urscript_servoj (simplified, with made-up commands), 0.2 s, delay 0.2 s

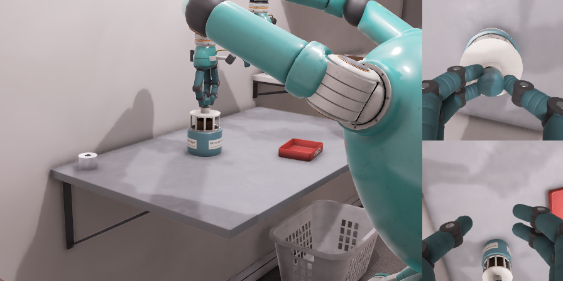R joints 136 66 -80 77 106 -103 -136, 593 -217 953, 0 0 -100, -100 1 0, 43, tips 0 -31 145, 12 29 146, -12 29 146. L joints 143 39 -99 68 -63 85 160, 595 18 879, 0 0 -100, -26 97 0, 19, tips 0 18 145, 12 -17 146, -12 -18 146. Torso joints 299. Base. Camera -360 1195 1206, 60 -75 -28, -78 -62 2
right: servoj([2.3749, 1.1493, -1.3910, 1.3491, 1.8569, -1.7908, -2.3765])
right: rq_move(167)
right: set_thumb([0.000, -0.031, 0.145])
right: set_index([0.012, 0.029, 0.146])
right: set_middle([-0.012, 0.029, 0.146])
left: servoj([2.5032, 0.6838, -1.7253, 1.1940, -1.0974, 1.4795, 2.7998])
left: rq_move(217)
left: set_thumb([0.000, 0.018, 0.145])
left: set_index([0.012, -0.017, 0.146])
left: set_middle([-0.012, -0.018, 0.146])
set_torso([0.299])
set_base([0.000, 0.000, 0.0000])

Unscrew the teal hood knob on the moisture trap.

right: servoj([2.3753, 1.1511, -1.3907, 1.3524, 1.8574, -1.7905, -2.3748])
right: set_index([0.012, 0.030, 0.146])
right: set_middle([-0.012, 0.030, 0.146])
left: servoj([2.5120, 0.6845, -1.7196, 1.1894, -1.0941, 1.4898, 2.7945])
left: rq_move(247)
left: set_thumb([0.000, -0.005, 0.134])
left: set_index([0.012, -0.001, 0.139])
left: set_middle([-0.012, 0.001, 0.139])
set_base([0.000, 0.000, 0.0002])
